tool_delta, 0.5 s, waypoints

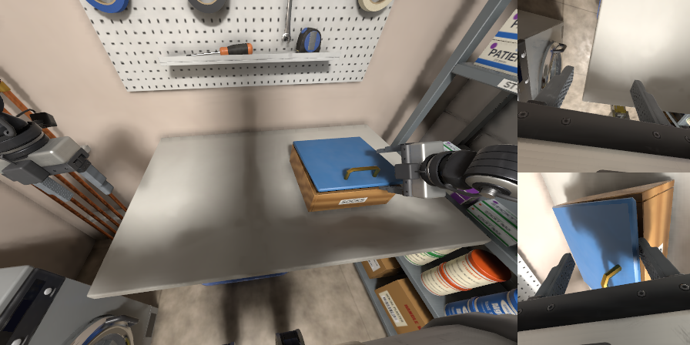R 333 320 325, -9 69 72, 9 72 -68, 87. L -380 300 235, 10 99 1, 98 -10 14, 80. Base. Head -8 46. Camera 451, 0 71 70, 100 0 0

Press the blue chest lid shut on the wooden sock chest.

R501518510497500501503 L501501500500500500500 B500500500 E500499
